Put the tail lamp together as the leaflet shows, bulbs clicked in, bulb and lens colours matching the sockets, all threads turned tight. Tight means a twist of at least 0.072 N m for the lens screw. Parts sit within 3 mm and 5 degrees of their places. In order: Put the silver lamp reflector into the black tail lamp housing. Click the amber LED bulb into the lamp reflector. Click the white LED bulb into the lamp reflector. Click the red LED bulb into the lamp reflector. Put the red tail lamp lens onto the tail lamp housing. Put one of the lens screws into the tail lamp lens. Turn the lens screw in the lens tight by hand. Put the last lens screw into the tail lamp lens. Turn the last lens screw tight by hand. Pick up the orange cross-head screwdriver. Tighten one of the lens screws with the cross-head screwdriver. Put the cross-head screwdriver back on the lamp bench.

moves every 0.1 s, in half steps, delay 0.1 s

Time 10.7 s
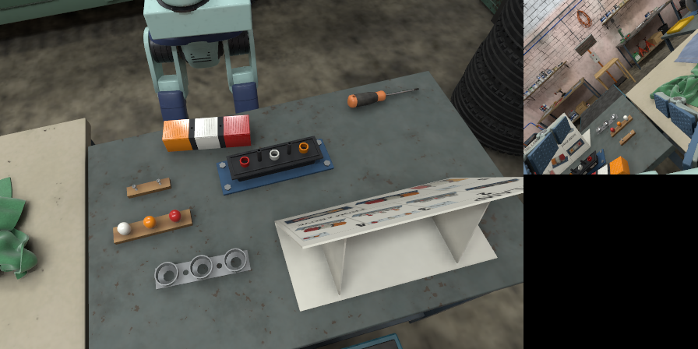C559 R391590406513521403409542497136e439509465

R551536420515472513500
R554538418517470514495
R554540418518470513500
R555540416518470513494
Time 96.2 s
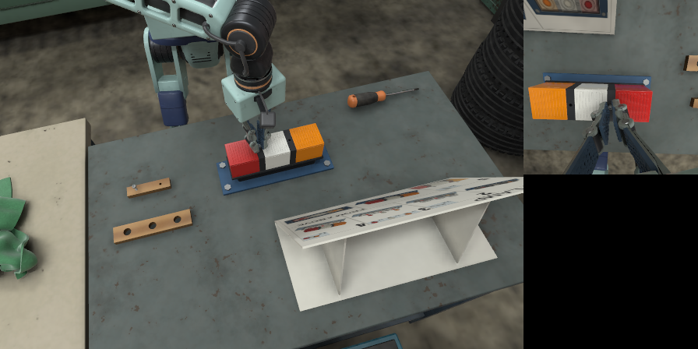C559 R497651355501600500410501457007e417562386

R499500499499608501500
R499500499500608500500
R499500499500608500500e518466513
R499500499499606501500
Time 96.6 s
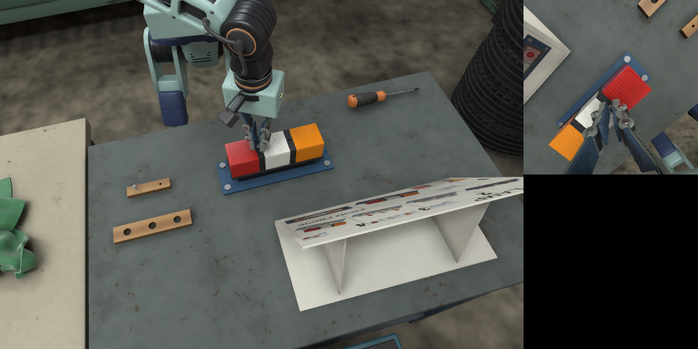C559 R497651355501600500407501537008e420555389

R499500499499606501500e522466515
R499500499500608500500
R499500499500610500500
R499500499501608501500e528466515
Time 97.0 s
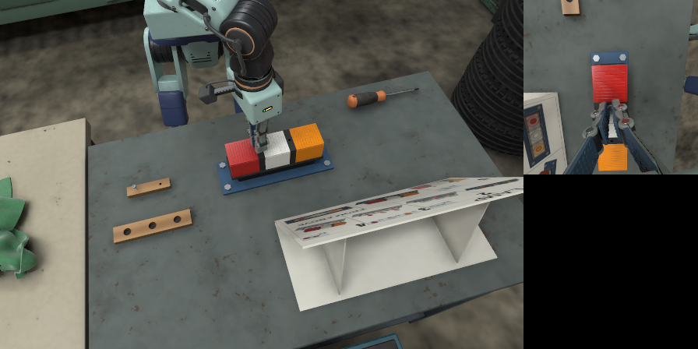C559 R498651355501600500464501593007e424547392

R499500499501608501500
R497500500499606501500e528468518
R497500500499608501500
R497500500500608500500
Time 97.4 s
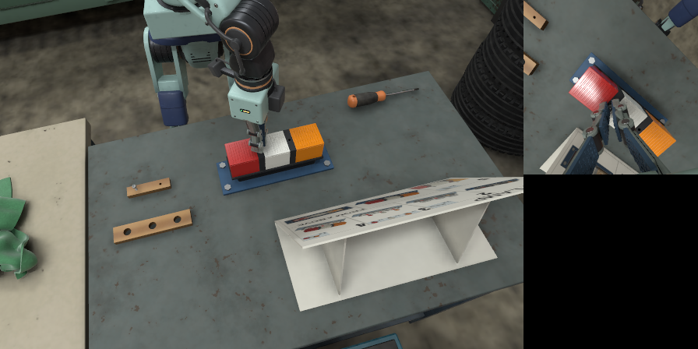C559 R498651355501600499543500590007e431540396

R497500500501606501500
R499500501501606501500e534476518
R499500501500608500500
R499500501500608500500
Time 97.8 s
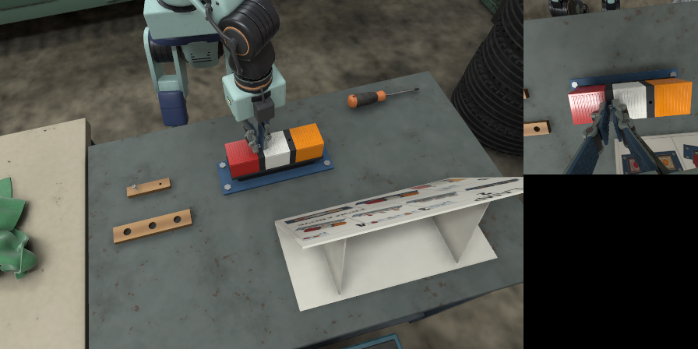C559 R498651355501600500596499530007e438534400

R499500501501608501500e532482516
R499500501501608501500
R499500501500606500500
R500500500499608501500e532486516
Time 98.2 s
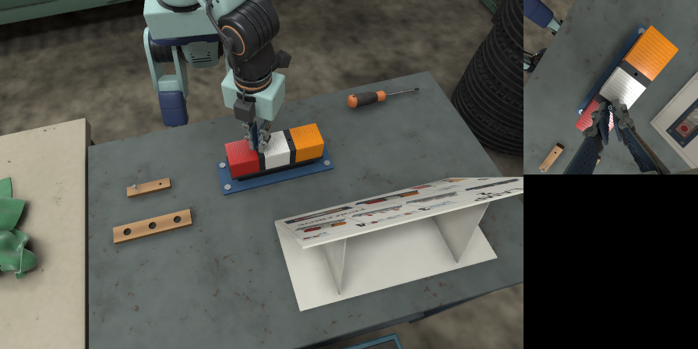C559 R497651355501600500587499450007e445530404

R500500500499606501500
R500500500500606500500
R500500500500606500500
R500500500500608500500e528490512
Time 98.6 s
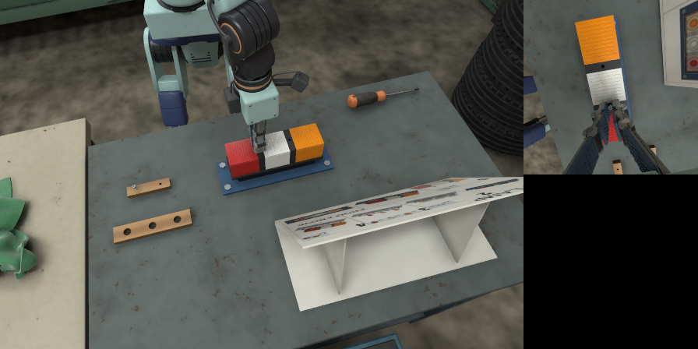C559 R497651355501600500523500403007e453527407

R500500500500606500500
R501500499500598500500
R501500499499580501500
R501500499499546501500
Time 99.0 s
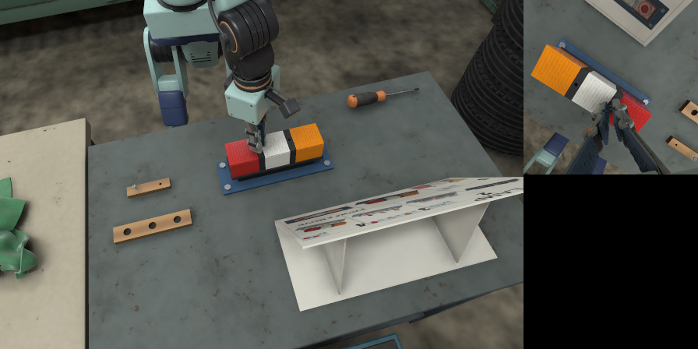C559 R497651355501600500449501414007e459525410

hold
R500500497500502500500
hold
R500500497500500500510
R501500499500498500508
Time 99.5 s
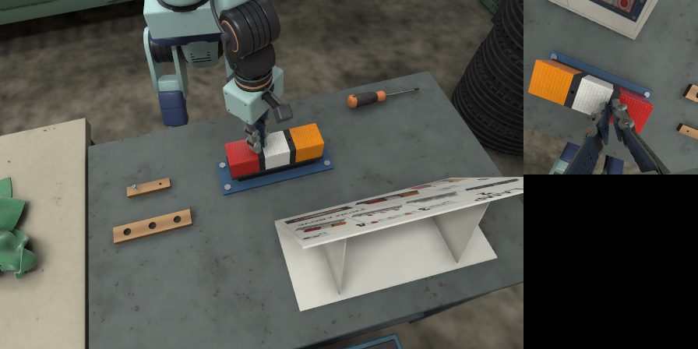C559 R497651355500600500437500422007e461524411

R500500500
hold
R499500501500494500500
R500500500500466500500e485504493
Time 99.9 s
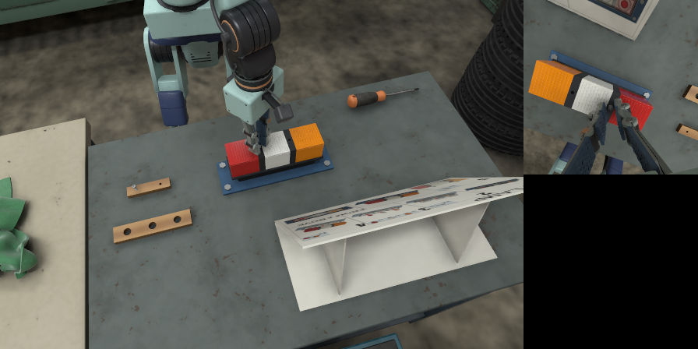C559 R497651355501600500438500422016e461524411

R500502500500432500500
R499502499500410500500
R499502501500398500500
R499502501500394500500e469510485
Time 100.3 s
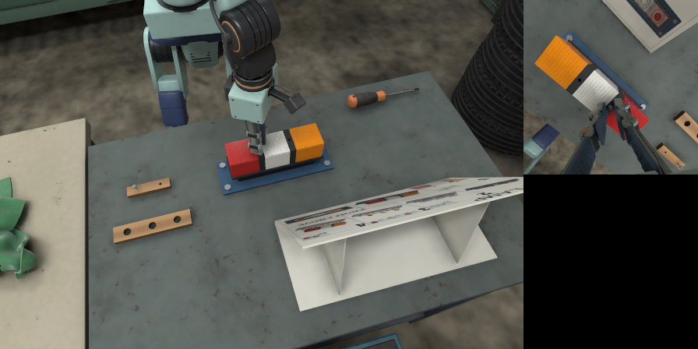C559 R497651355501600500479500402016e457525409

R500502500500394500500
R500502500500392500500
R500502500500392500500e466514482
R500502500501392501500
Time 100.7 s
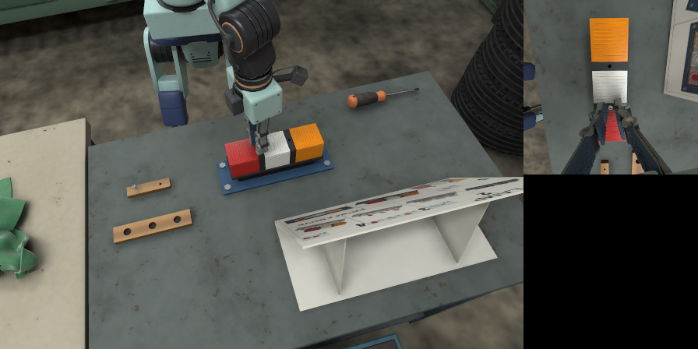C559 R498651355501600499556499417016e451527407

R499502499500394500500
R500502500500394500500e465518481
R499502501501394501500
R500502500500394500500
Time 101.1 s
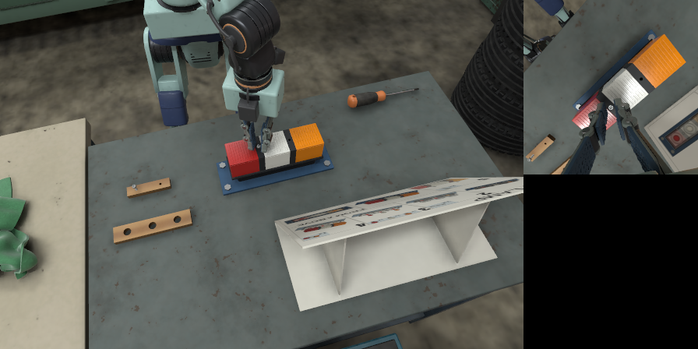C559 R497651355500600499599499485016e443531403

R500502500501394499500e465526481
R499502501501392501500
R500502500500392500500e466530480
R503502500500392500500
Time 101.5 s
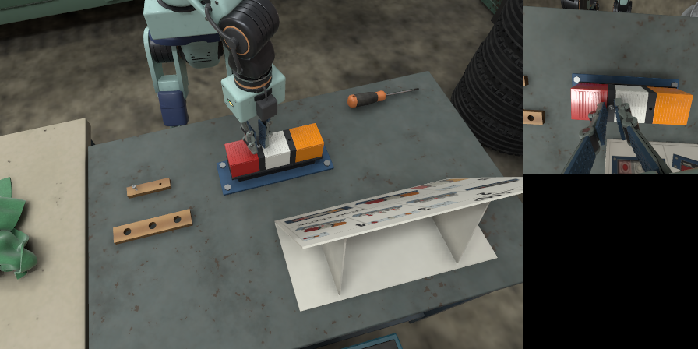C559 R497651355500600500578500562016e436536399

R500502500500394500500
R500502500500392500500e466534480
R500502500500392500500
R497502500500392500500
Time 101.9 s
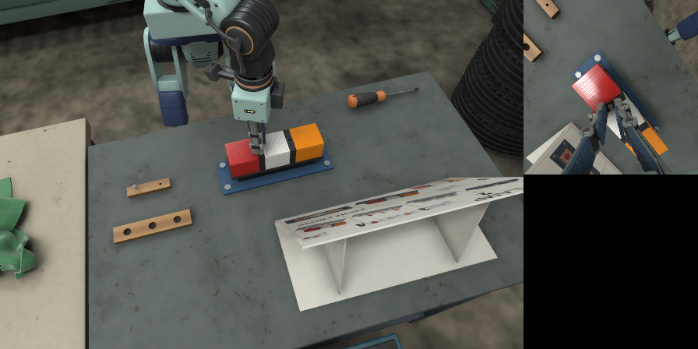C559 R498651355501600499508500600016e429542395

R499502499500394500500e473536484
R500502500500392500500
R500502500500394500500e478538483
R501502501500394500500
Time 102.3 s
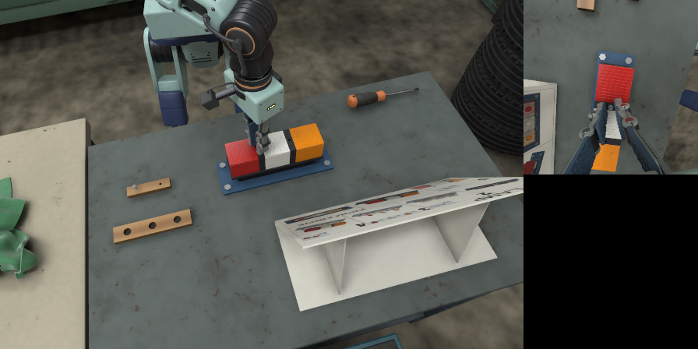C559 R497651355501600500432501573016e423550391

R500502500500394500500
R500502500500394500500e483538486
R500502500500392500500
R500502500500394500500
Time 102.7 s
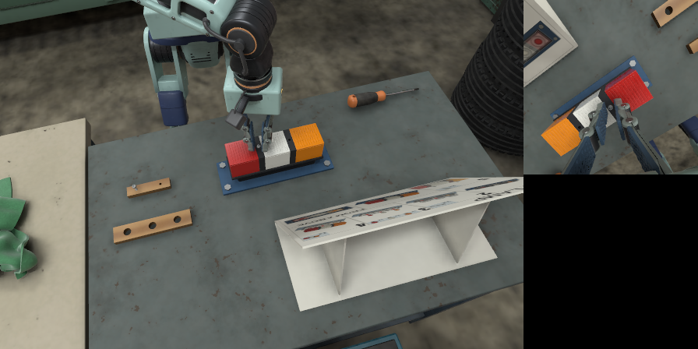C559 R497651355501600499400501500016e418558388

R501502501500396500500e489534488
R500502500500402500500
R499502499500418500500
R500502500500452500500
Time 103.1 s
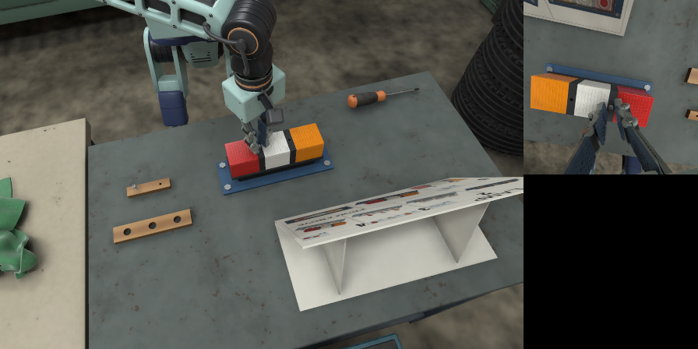C559 R497651355501600499429500430016e416564386

R500502500500484500484
hold
hold
hold
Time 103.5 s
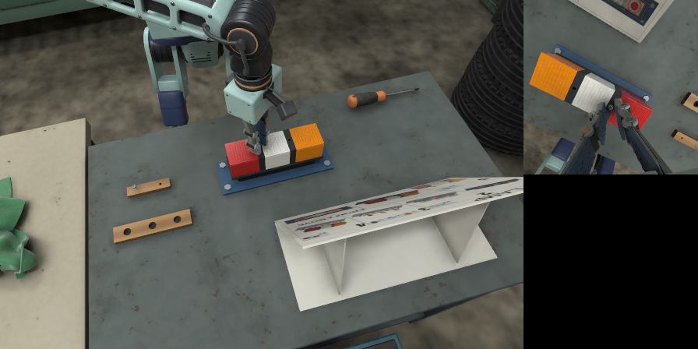C559 R497651355501600499446500416016e415566385

hold
hold
hold
hold
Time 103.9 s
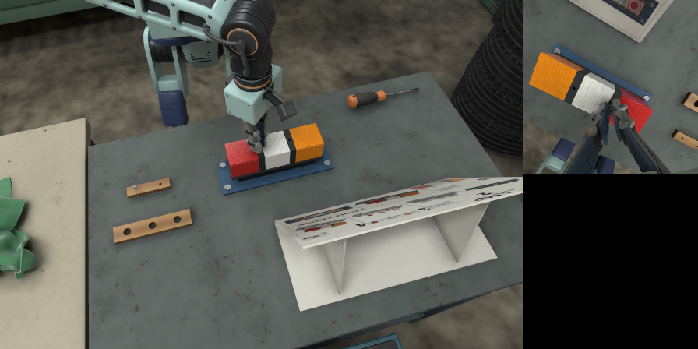C559 R497651355501600499446500416008e415566385

R500500500500506500500e499506499
R500500500500536500500e503496500
R500500500500568500500
R500500500500590500500e510474507
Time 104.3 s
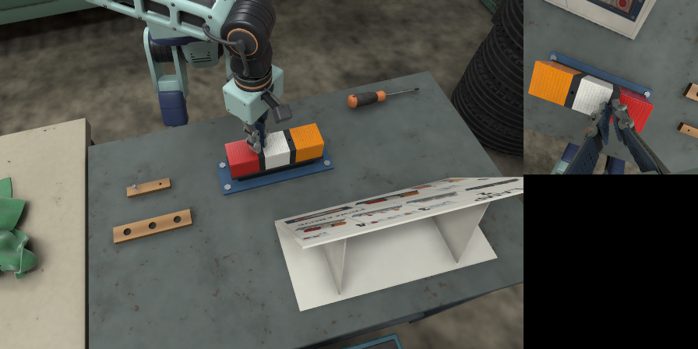C559 R497651355501600500431500428007e415566385

R500500500500602500500
R500500500500606500500e515468510
R500500500501606501500
R499500499501606501500e518468510
